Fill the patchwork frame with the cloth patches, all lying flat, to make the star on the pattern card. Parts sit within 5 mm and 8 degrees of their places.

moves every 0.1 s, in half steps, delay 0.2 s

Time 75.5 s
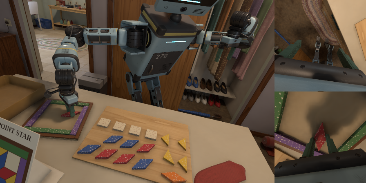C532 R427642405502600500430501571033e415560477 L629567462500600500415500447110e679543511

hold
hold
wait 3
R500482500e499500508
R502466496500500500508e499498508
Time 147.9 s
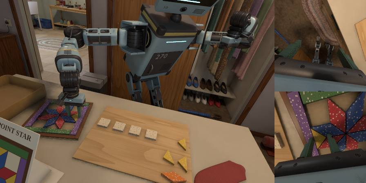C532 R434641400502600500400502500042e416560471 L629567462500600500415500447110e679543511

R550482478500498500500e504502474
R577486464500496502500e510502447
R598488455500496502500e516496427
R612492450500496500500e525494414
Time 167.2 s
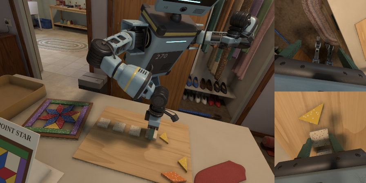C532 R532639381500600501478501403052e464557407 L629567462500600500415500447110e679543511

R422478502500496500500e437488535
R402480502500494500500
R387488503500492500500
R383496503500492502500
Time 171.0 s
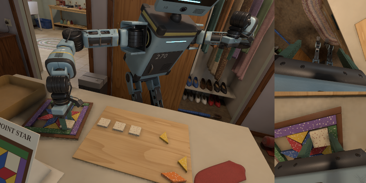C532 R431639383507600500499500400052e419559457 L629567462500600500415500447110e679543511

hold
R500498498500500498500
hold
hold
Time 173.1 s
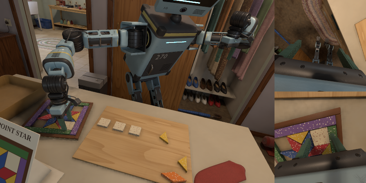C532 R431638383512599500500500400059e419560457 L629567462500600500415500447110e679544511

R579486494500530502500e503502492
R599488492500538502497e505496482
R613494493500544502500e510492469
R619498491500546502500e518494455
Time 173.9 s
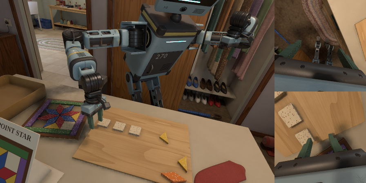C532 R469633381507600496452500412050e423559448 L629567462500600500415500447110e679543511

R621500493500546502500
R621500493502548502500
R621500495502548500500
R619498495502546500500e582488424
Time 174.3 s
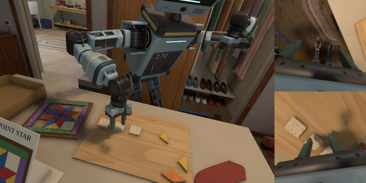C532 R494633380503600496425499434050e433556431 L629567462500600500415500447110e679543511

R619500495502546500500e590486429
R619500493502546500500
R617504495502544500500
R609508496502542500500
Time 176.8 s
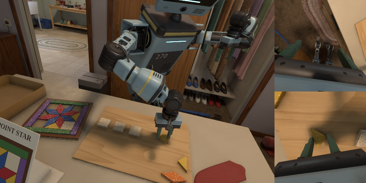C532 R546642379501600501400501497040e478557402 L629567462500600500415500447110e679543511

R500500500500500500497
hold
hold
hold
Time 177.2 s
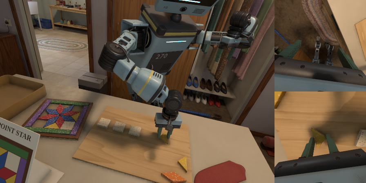C532 R546642379501600501400501497036e478557402 L629567462500600500415500447110e679543511

R500484500500500500497
R496468502500498500496
R475464508500492500500
R449472516500484502500
R418478524500474500500
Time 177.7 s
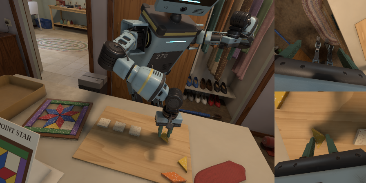C532 R546638379501600500400501496033e477556402 L629567462500600500415500447110e679543511

R397482530500466500500
R385488535500462500500
R381496539500460502500
R377500539500458502500
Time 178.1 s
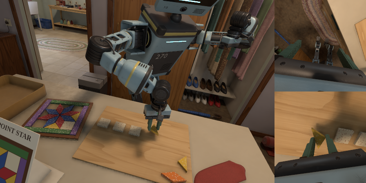C532 R530633384501600500402501478032e460554409 L629567462500600500415500447110e679543511

R377500537502458502500
R377500539502460502500
R377500539500460502500
R377500539500458500500e429518619
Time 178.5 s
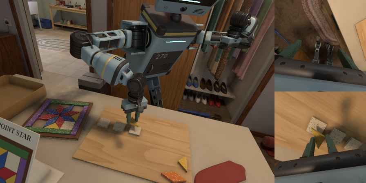C532 R504633392501600500414501450032e438555426 L629567462500600500415500447110e679543511

R375502540502458502500e439522620
R377502541502458502500e451518619
R377500539500458502500e465510618
R377500539500458502500e473502612
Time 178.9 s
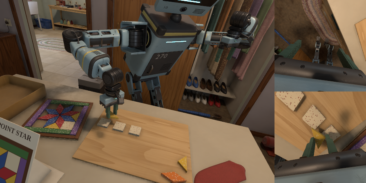C532 R478633400501600500432500426032e422559450 L629567462500600500415500447110e679544511

R377500539500458502500e484498601
R377500539500460500500e491494596
R377500539502460500500e495492586
R383504537502460502500e501494564
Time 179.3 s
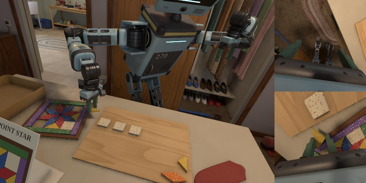C532 R451633408500600499458499409032e415560475 L629567462500600500415500447110e679544511

R391508536500462502500e502492552
R407512531500468500500e503496540
R426516524500474500500e502498524
R453518514500482502500e501502510
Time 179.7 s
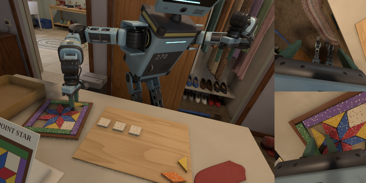C532 R426634415501600499485499401032e415559490 L629567462500600501415500447110e679544511

R473510506500490502500e501504508
R490504503e500500500
R496502502
hold
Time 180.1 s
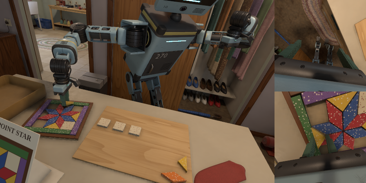C532 R415637419501600499499499400032e415559494 L629567462500600500415500447110e679543511

hold
hold
hold
R502504500500498498500
R504508500
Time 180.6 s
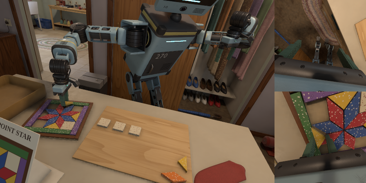C532 R414637419500600499499499400032e415558494 L629567462500600500415500447110e679543511

R504514500502500498500
R502518500
R500514498
R498508496
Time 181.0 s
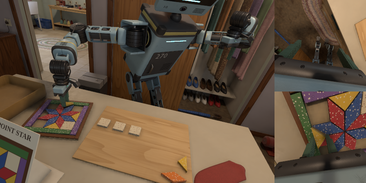C532 R415639419501600499500499400032e415559493 L629567462500600500415500447110e679543511

hold
hold
hold
R500500500500500500510
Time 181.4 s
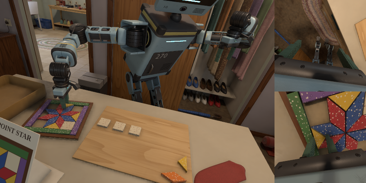C532 R415641418502600500500500400032e415559491 L629567462500600500415500447110e679543511

hold
hold
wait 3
R500482500
R504466498500498500508e501496510
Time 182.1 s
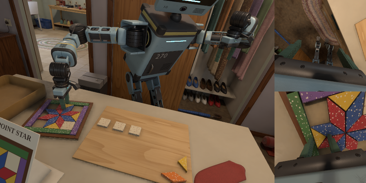C532 R415641418502600500500500400042e415559491 L629567462500600500415500447110e679543511

R525468488500494500500
R548480476500488500500
R575486460500480500500e497500460
R594490451500474500500e498504442
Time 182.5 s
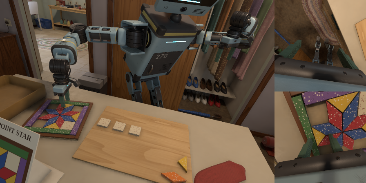C532 R417636418502600500502500400050e415559492 L629567462500600500415500447110e679544511

R608494446500472500500e500502426
R613496445500472500500e502496416
R613500443500470498500e509498404
R615502443500470498500e518502397
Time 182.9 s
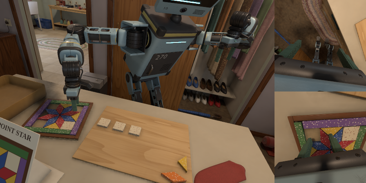C532 R436634408501600500519500402050e415558480 L629567462500600500415500447110e679544511

R615500441500470500500e524498394
R615500443500470500500e535496390
R615498443500470500500
R615500443500470500500
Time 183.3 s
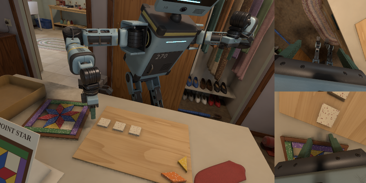C532 R460634396501600501540500409050e418558459 L629567462500600500415500447110e679544511

R617500443500470498500
R615500443500470498500
R613498443500470500500e582488404
R615498445500470500500
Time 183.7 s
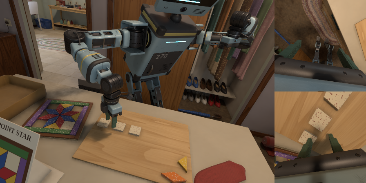C532 R485633384501600501560501420050e430556435 L629567462500600500415500447110e679544511

R615498443498470498500
R615502445500470498500
R613500445500470500500
R615500445500470500500
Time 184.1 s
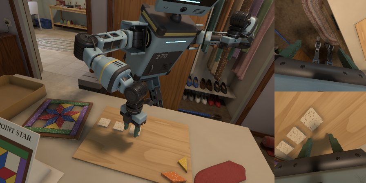C532 R509633372501600502576500435050e450555415 L629567462500600500415500447110e679544511

R615500443500470500500
R611500444498470500500
R606504448498472500500e624510475
R598508449500474500500
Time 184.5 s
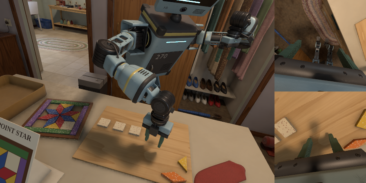C532 R534633360500600502589501454050e474556403 L629567462500600500415500447110e679544511

R586512456500478500500
R567518465500482500500
R542516477498488500500
R521512486498494500500
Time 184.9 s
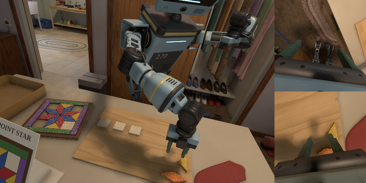C532 R556634350500600503596501472050e501560400 L629567462500600500415500447110e679543511

R507506492
hold
hold
hold
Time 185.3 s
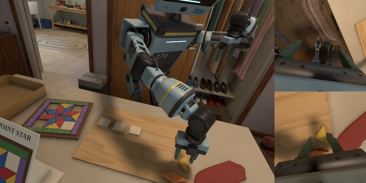C532 R562637347500600502597500478050e512563401 L629567462500600500415500447110e679543511

R500516498498498498500
R500528498496498498497
R500526498
R500510498498500500497
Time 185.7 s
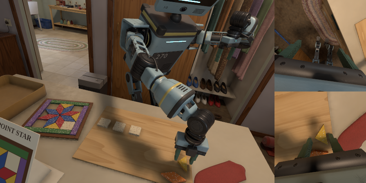C532 R562639347501600501598500478050e512564401 L629567462500600500415500447110e679543511

R500504500
hold
hold
R500500500500500500497
hold
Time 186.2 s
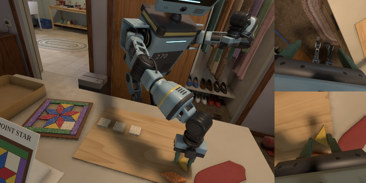C532 R562641346501600500598499479044e512566402 L629567462500600500415500447110e679543511

R500500500500500500497
hold
R500500500500500500497
hold
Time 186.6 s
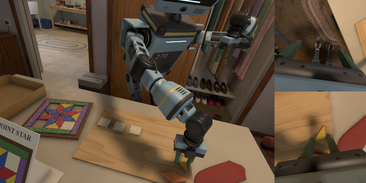C532 R562641346501600500598499479038e512566402 L629567462500600500415500447110e679543511

hold
R500500500500500500497
hold
hold
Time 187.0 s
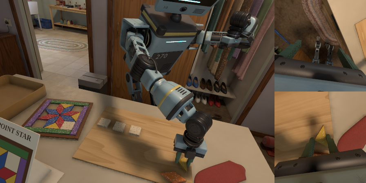C532 R562641346501600500598499479035e512566402 L629567462500600500415500447110e679543511

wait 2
R500482500500500500497
R496466502500502500509
R475464508500512500497
R449474516500526500509
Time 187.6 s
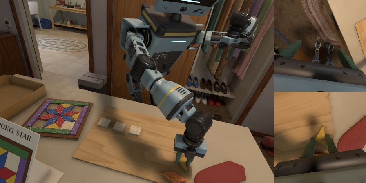C532 R562640346501600500598499479033e511565401 L629567462500600500415500447110e679543511

R422478524500540498500
R401478530500550498497
R389486536500556500509
R385496537502558500500e382478525
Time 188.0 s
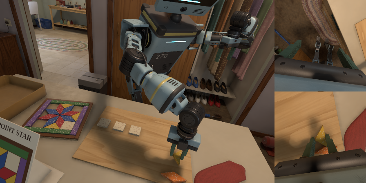C532 R552634349501600499592499462033e496559400 L629567462500600500415500447110e679543511

R381500539502560500509
R379500539500562500500
R381500539500560500500
R381500539500560500500
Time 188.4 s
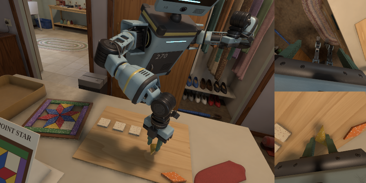C532 R528632357501600499568499427033e470555405 L629567462500600500415500447110e679543511

R381500539500560500500
R381500539502560500500
R381500539502560500500
R379502539500560500500
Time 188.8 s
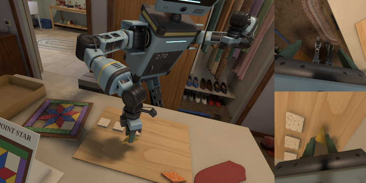C532 R502632365501600498529498404032e447555417 L629567462500600500415500447110e679543511

R381502539500560500500
R383500539500560500500
R381500539500560500500e449510584
R380500541500558500500e457512583
